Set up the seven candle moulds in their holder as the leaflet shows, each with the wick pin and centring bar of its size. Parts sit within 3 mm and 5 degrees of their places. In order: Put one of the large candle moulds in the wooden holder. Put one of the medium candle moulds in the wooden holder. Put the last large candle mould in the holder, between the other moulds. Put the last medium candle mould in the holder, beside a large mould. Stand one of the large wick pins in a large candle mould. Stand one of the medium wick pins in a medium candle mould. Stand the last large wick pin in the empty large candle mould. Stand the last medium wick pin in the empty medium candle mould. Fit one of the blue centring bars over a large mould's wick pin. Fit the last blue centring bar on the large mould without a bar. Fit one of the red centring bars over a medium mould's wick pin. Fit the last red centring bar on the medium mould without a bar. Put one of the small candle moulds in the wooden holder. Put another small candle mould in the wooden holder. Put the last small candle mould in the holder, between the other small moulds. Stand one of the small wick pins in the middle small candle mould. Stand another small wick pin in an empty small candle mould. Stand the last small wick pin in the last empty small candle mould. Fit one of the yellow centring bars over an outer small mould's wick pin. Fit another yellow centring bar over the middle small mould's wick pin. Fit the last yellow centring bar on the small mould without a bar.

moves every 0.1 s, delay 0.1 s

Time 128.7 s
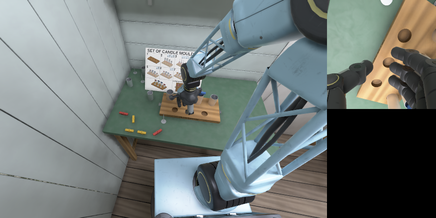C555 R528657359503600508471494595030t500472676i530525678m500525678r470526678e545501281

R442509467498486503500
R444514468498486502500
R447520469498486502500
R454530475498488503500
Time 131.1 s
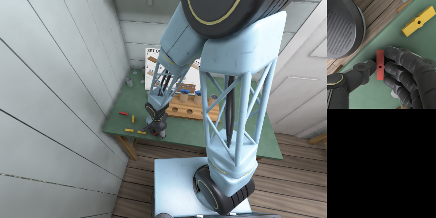C555 R492686339497600504442495581014t500478676i530513679m500516678r470515678e525510305

R507462504500503500500
R513452508500506500500r500498499
R525451514500509500500t500506498m500496499r500497499
R537456521500512500500
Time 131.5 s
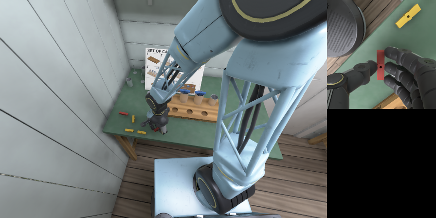C555 R496669342497600504447495584012t500480675i530513678m500515678r470516678e538502287

R547468527499514499500
R553479531499514499500
R556489533500514499500
R558493533500515499500
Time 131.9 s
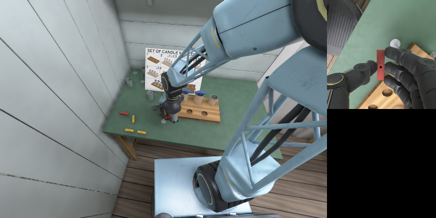C555 R515656353498600504464495593012t500480675i530513678m500515678r470516678e545501279

R558495533500515499500
R559495533500514499500
R559495533500514499500
R559495533500514499500
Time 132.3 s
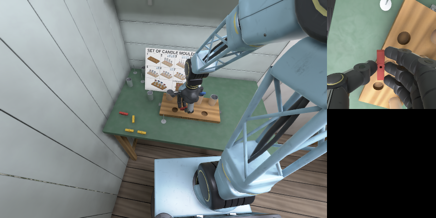C555 R536654365498600504481496598012t500480675i530513678m500515678r470516678e548501283

R558496534500514499500
R558496534501513499500
R559496533501512499500
R558496532500511498500
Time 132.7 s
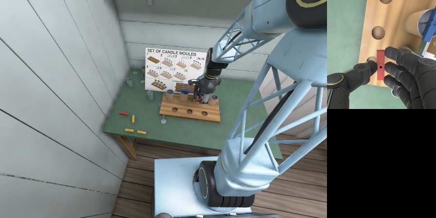C555 R563652380499600504503496600012t500480675i530513678m500515678r470516678e553504295

R552498529500509499500
R543500525500507499500
R530503516501504499500
R516507509501502499500
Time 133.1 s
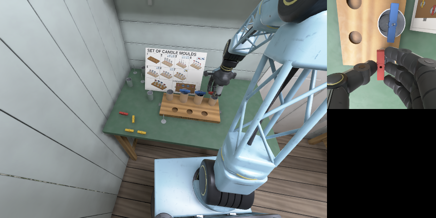C555 R583651391500600504515496599012t500480675i530513678m500515678r470516678e557507306

R506506503
hold
R500500500
Rm500495498
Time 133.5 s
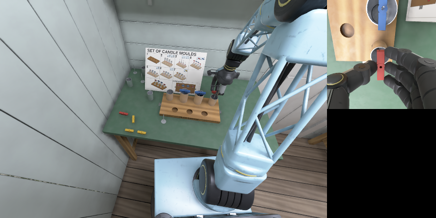C555 R586653393500600504516496599012t500480675i530513678m500515678r470516678e558508307

hold
R500503500501502499500
R500507500502504498500
R500509500502503499500
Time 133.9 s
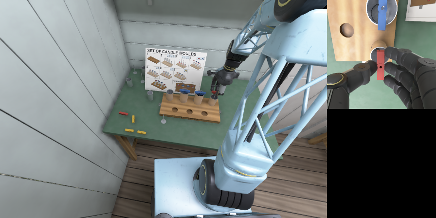C555 R586654393501600505517494598012t500480675i530513678m500515678r470516678e557508308

R500508500
R500509500
R500511500
R500512500e497503510
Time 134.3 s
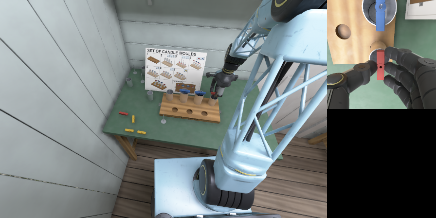C555 R585658393502600507519493598012t500480675i530513678m500515678r470516678e558509310

R500511500e497503509
R499507500
hold
hold
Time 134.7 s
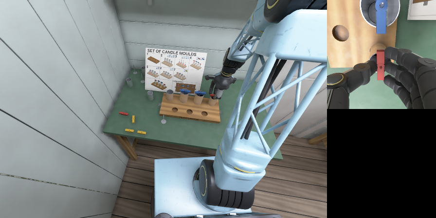C555 R586662393502600507519493598012t500480675i530513678m500515678r470516678e557510313

hold
Rt500505499i500498500
Rt500502500i500499500m500498500r500499500
Rt500500499i500501500m500501500r500501500
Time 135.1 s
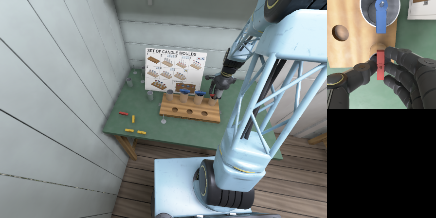C555 R585662393502600507519493598012t500480676i530513678m500515678r470516678e557510313

Rt500500499
Rt500499500m500501500r500501500
Rt500499500i500501500m500501500r500501500
Rt500497500i500503500m500503500r500503500
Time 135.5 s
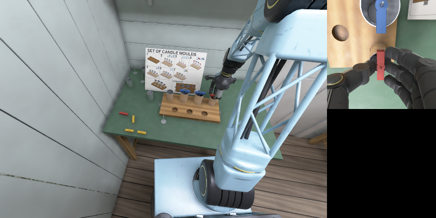C555 R586662393502600507519493598015t500479676i530515678m500516678r470517678e557510313

Rt500495500i500504500m500504500r500504500
Rt500496500i500505500m500504500r500505500
Rt500499500i500505500m500504500r500503500
Ri500504500m500502500
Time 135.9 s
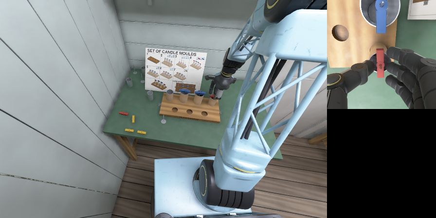C555 R586662393502600507519493598022t500475676i530519678m500520678r470521678e557510313

R500499500
R500497500
R500497500
hold
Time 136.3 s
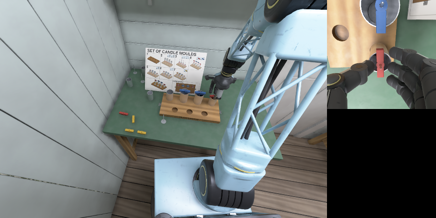C555 R585661393502600507519493598023t500475676i530522678m500522678r470522678e557510312

hold
R500488500
R499476499t500499500i500502500m500502500r500502500
R491467498t500497500i500504500m500504500r500504500
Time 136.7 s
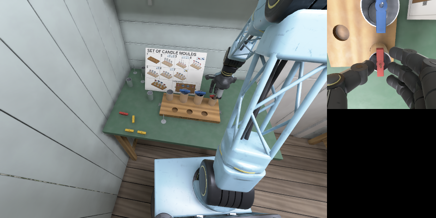C555 R585658393502600507519493598023t500475676i530522678m500522678r470522678e556508308

R479467497
R460475496
R445486493500501500500
R437498492500501501500
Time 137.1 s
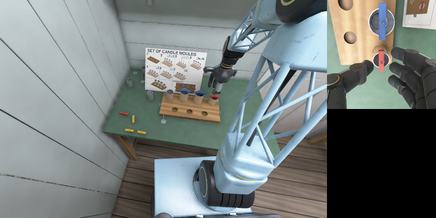C555 R577647392502600507519492598029t500473676i530525678m500525678r470526679e553505300

R435506492
R436510492
R436513492500500501500
R436514492500501502500
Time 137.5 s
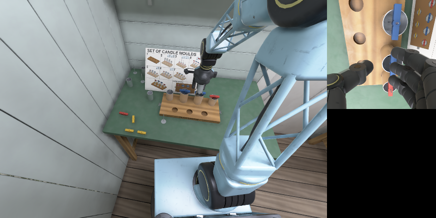C555 R550648389502600507520492598030t500473676i530526678m500526678r470526679e547504296

R436514491
R436513491500500502500
R436513491
R437514492501500502500
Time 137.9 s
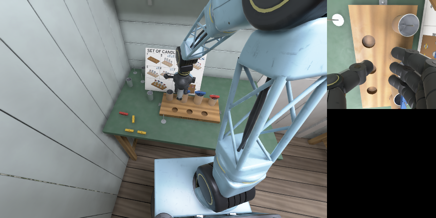C555 R523653385501600507521493597030t500473676i530526678m500526678r470526679e540505298

R436514492501501502500
R436514491
R436514492
R436514492500500502500
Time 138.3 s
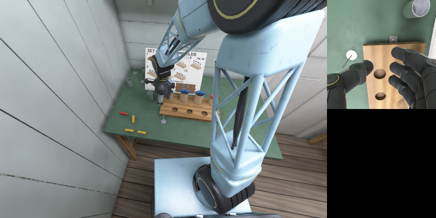C555 R493660381500600508522492597030t500473676i530526678m500526678r470526679e527509305

R437513491
R437513492
R437514491501501502500
R437516491
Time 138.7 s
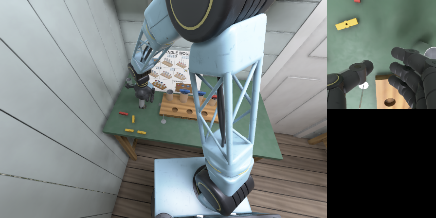C555 R466666378499600508523492597030t500473676i530526678m500526678r470526679e514514309

R438516491
R442518493
R449519493
R464517495
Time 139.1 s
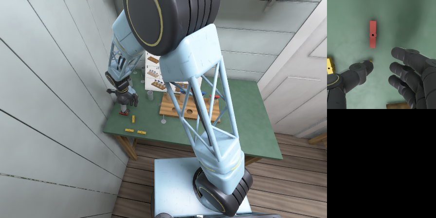C555 R441673375498600509523492597030t500473676i530526678m500526678r470526679e498522313

R478515497
R491509499
hold
hold
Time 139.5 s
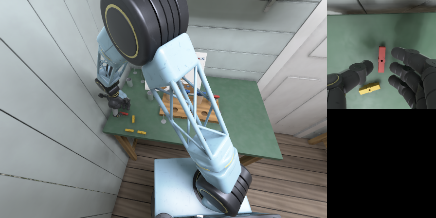C555 R433678373498600509523492597030t500473676i530526678m500526678r470526679e493525314

R501499500500500501500
R501501501t500501500i500498500m500497500r500497500
R502507502t500505500i500494500m500494500r500494500
R503513503
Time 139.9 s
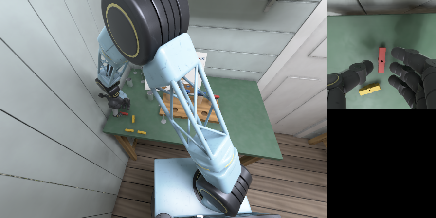C555 R433679374497600509523492597028t500473676i530525678m500525678r470525679e493526315

R502517503t500505500i500494500m500494500r500494500
R501517501t500505500i500494499m500494499r500494499
R500510500t500505501i500494500m500494500r500494500
Rt500505500i500495500m500494500r500494500
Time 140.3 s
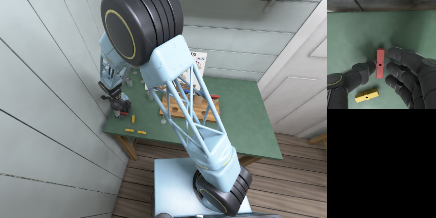C555 R433685374497600509523492597016t500479676i530518678m500517678r470518678e491529318

Rt500499500i500495500m500499500r500495500
Ri500494500r500497500
Rt500505498i500499499m500497499r500498499
Rt500509498i500499499m500496499r500498499
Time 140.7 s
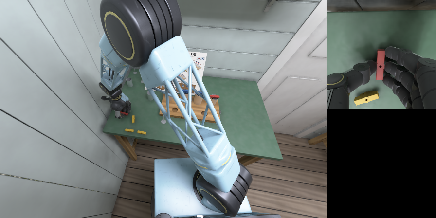C555 R433685375497600509523492597014t500478676i530513679m500516678r470514679e491529318

R501499500m500496499
R504491501t500508498i500498499
R510481504i500497499
R523473509m500495498
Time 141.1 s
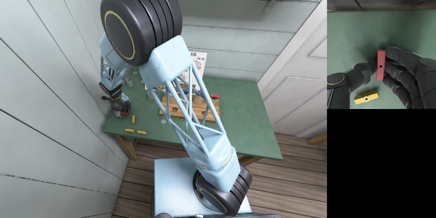C555 R435683375497600509523492597012t500481676i530515678m500515679r470514679e493527316

R537470515500499500500
R549472519
R554474521500499500500
R555476521500498500500
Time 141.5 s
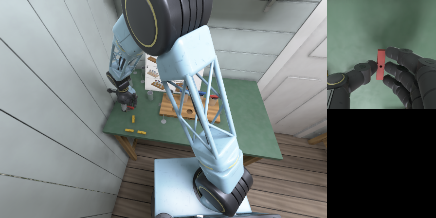C555 R451672381497600509522492597011t500481676i530515678m500515678r470514679e508518315

R556477521
R556477522500498500500
R556478522
R556477522500498499500
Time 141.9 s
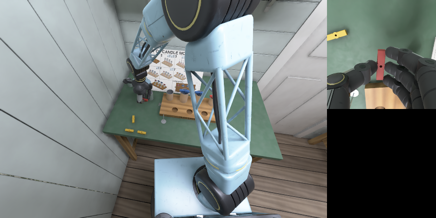C555 R474662390496599509519492598011t500481676i530515678m500515678r470514679e523513312

R556478521
R556478521499499499500
R555481521499499499500
R549487519500499499500
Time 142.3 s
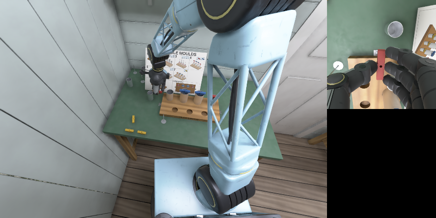C555 R495654398496600509518492598011t500481676i530515678m500515678r470514679e532510310

R539494515500499500500
R524503510
R512510505
R503509501
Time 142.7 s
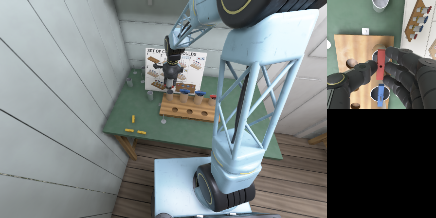C555 R511651404495600508516493598011t500481676i530515678m500515678r470514679e538510312

hold
R500500500
hold
R500501500500499499500
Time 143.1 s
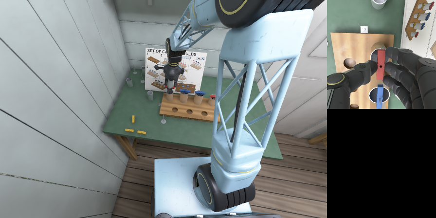C555 R512653404496600508516492598011t500481676i530515678m500515678r470514679e538510313

R501503500499497499500
R502507501498495500500
R503509502498496500500
R502508501
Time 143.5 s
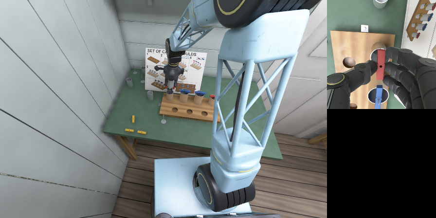C555 R512654405496600507512494599011t500481676i530515678m500515678r470514679e538511315

R500509500
R500512499
R500513500
R500511500
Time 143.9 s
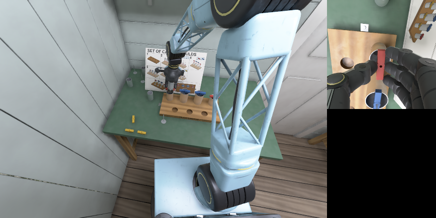C555 R513660405496600506511495599011t500481676i530515678m500515678r470514679e537513318

R500507500
hold
hold
hold
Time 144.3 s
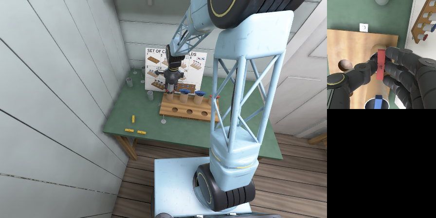C555 R513662405496600506511494599011t500481676i530515678m500515678r470514679e537514320

Rt500503499i500498499m500497499r500499499
Rt500501500i500499500m500499500r500499500
Rt500499500i500501500m500501500r500501500
Rt500499500
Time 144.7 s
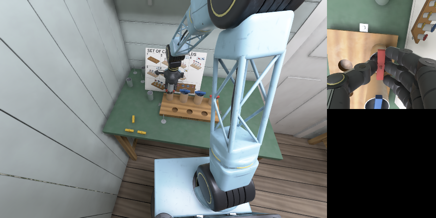C555 R513662405496600506511494599013t500480677i530515679m500516679r470515679e537514320

Rt500499500i500502500m500501500r500501500
Rt500498500i500502500m500501500r500502500
Rt500494500i500505500m500506500r500505500
Rt500493499i500505499m500506499r500507499
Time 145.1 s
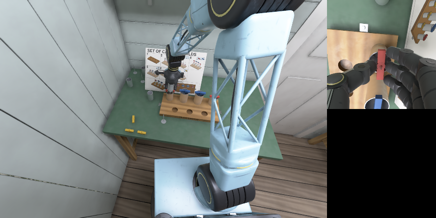C555 R513662405496600506511494599015t500479677i530517679m500517679r470516679e537514320

Rm500504499
Ri500502500r500503500
R500499500t500501500r500501500
R500497500t500503500
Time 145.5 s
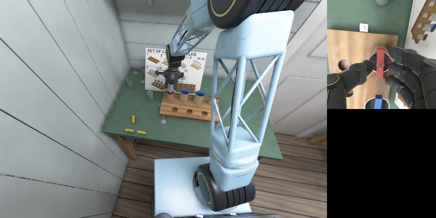C555 R513662405496600506511494599026t500473676i530522678m500522678r470522678e537514320

R500496500
hold
hold
hold
